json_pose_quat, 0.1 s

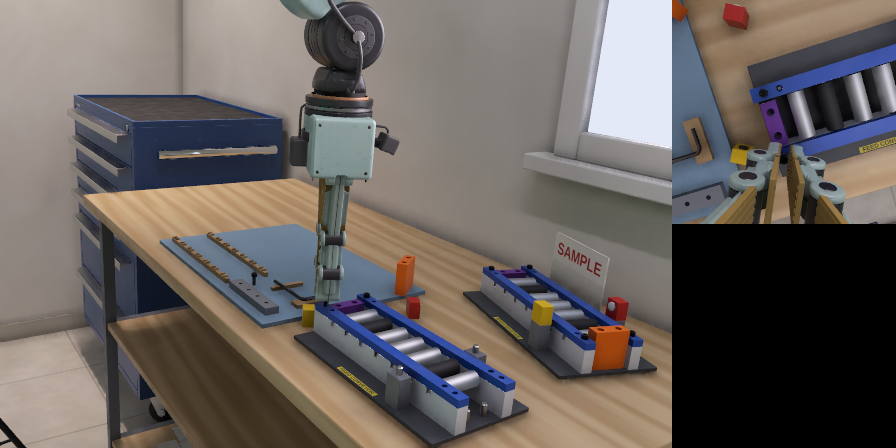R 923 -217 88, 0 1 -100, -43 -90 0, 8. Base. Camera 421 -951 429, 55 79 -27, 83 -56 6
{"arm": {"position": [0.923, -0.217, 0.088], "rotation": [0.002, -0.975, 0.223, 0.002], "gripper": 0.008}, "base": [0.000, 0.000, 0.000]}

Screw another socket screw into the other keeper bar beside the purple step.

{"arm": {"position": [0.923, -0.217, 0.084], "gripper": 0.000}}
